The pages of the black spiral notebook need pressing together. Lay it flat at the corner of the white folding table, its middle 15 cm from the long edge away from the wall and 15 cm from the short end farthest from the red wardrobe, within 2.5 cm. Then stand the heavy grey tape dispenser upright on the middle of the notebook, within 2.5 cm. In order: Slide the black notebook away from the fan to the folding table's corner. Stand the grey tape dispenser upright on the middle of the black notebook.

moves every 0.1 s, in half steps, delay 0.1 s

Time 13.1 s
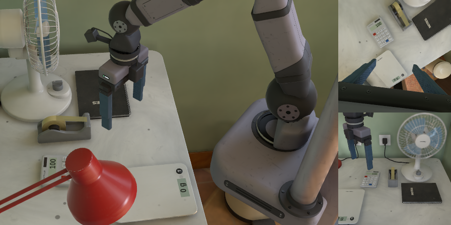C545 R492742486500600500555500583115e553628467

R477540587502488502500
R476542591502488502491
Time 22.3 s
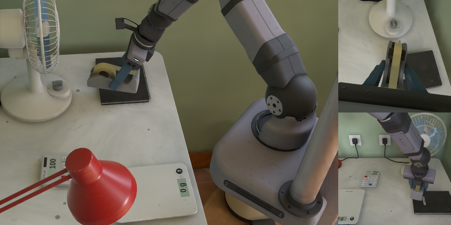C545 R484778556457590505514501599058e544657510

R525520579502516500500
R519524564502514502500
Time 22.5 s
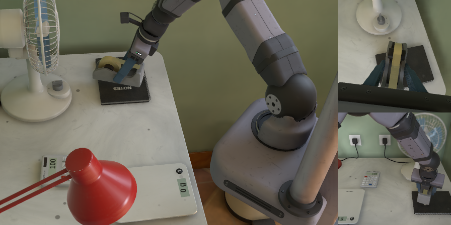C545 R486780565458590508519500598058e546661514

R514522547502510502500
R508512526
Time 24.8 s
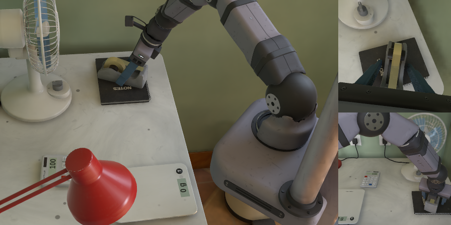C545 R489789573458590511525500597080e546672520

R500484500500500500505
R500456500
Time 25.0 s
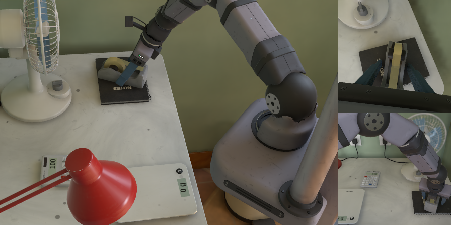C545 R489789573458590511525500597080e546672520

R500426498500500500506
R502404498
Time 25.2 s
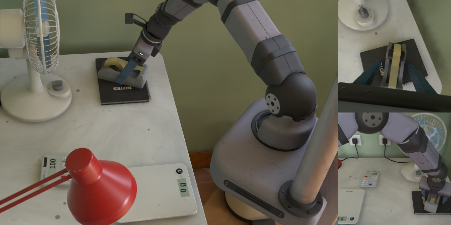C545 R489785573457590511525500597085e547669519

R510396488500500500524
R524402470
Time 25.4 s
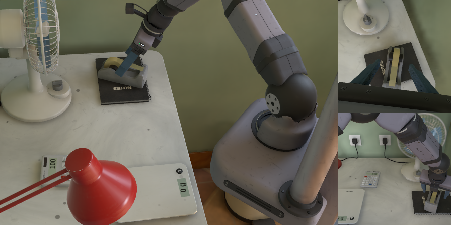C545 R489775573457590511525500597091e549662516

R532420459498500500513
R531440463
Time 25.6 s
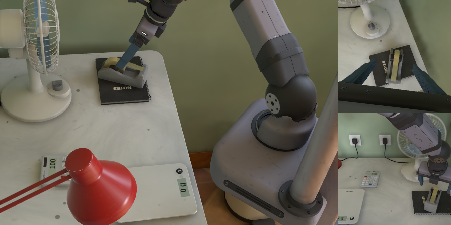C545 R491764570457590512525499597115e552653511

R521464475
R508486487
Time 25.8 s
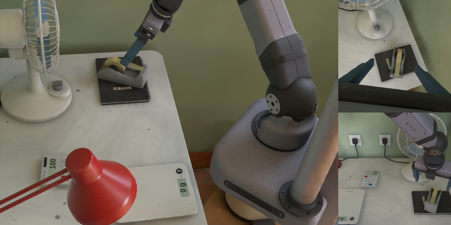C545 R495757566457590512526500597128e555646507

hold
hold
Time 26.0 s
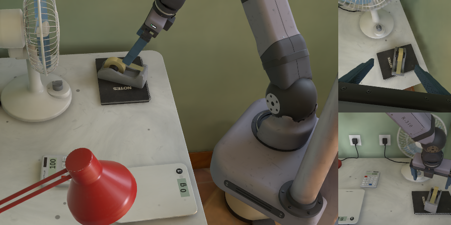C545 R496755564457590511526500597128e556644506

hold
hold
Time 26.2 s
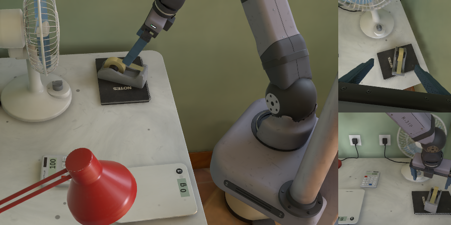C545 R496755564457590511525500597128e556644506

hold
hold
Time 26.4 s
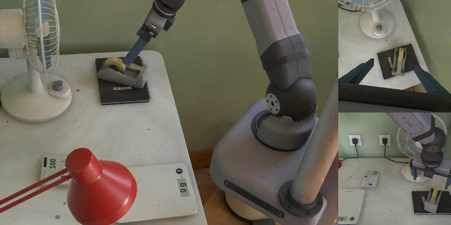C545 R496755564457590511525500597128e556644506

hold
hold
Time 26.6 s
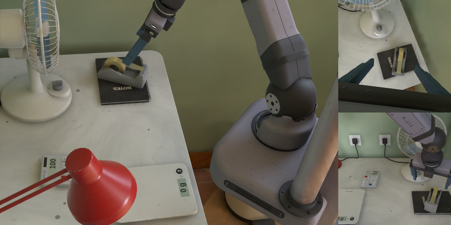C545 R496755564457590511525500597128e556644506

hold
hold
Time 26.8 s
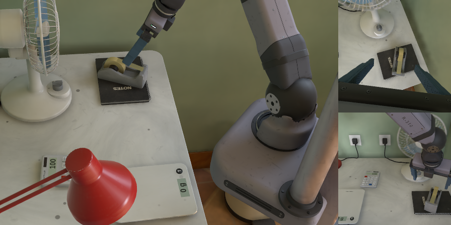C545 R496755564457590511525500597128e556644506

done
